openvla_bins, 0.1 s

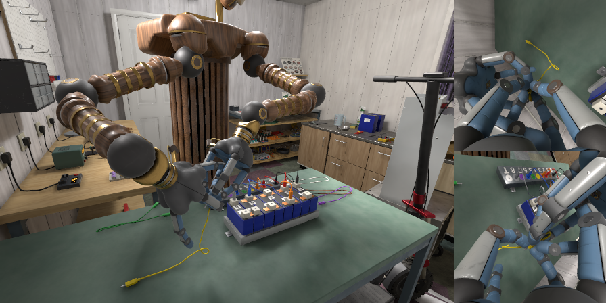R -51 145 621, 44 49 75, 79 19 -59, 6, tips 0 -14 162, 116 0 177, -1 12 161, -116 0 177. L -42 119 624, -45 84 -29, -24 20 95, 6, tips 0 12 179, 14 1 179, 1 -14 179, -12 -2 180. Base. Camera 529, 1 -94 -33

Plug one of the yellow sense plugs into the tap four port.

128 128 128 128 128 128 0 128 126 129 134 128 125 129 131 130 123 128 125 128 128 128 128 128 128 0 128 128 128 128 128 128 128 128 128 128 128 128 128 128 128
